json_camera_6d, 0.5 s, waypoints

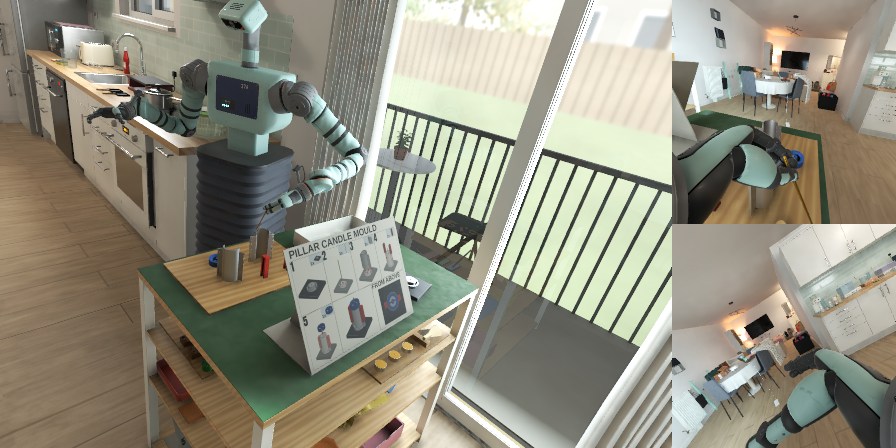R -803 -362 1419, 30 62 -73, -92 -1 -39, 81, tips 13 -10 103, 18 89 104, 3 90 105. L -227 -51 1358, -85 39 35, 20 -38 90, 0, tips 13 -36 105, 20 -46 105, 5 -46 106. Base. Camera 723, 16 -90 -42
{"right": {"position": [-0.803, -0.362, 1.419], "rotation": [0.249, -0.786, -0.566, -0.920, -0.008, -0.392], "gripper": 0.081, "thumb": [0.013, -0.010, 0.103], "index": [0.018, 0.089, 0.104], "middle": [0.003, 0.090, 0.105]}, "left": {"position": [-0.227, -0.051, 1.358], "rotation": [-0.489, -0.837, -0.246, 0.197, -0.381, 0.903], "gripper": 0.000, "thumb": [0.013, -0.036, 0.105], "index": [0.020, -0.046, 0.105], "middle": [0.005, -0.046, 0.106]}, "base": [0.000, 0.000, 0.000]}

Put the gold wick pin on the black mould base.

{"right": {"position": [-0.803, -0.362, 1.419], "rotation": [0.247, -0.786, -0.566, -0.920, -0.007, -0.392], "gripper": 0.081, "thumb": [0.013, -0.010, 0.103], "index": [0.018, 0.089, 0.104], "middle": [0.003, 0.090, 0.105]}, "left": {"position": [-0.075, -0.048, 1.338], "rotation": [-0.514, -0.676, -0.528, -0.320, -0.420, 0.850], "gripper": 0.000, "thumb": [0.013, -0.039, 0.104], "index": [0.020, -0.046, 0.105], "middle": [0.005, -0.044, 0.105]}, "base": [0.000, 0.000, -0.001]}
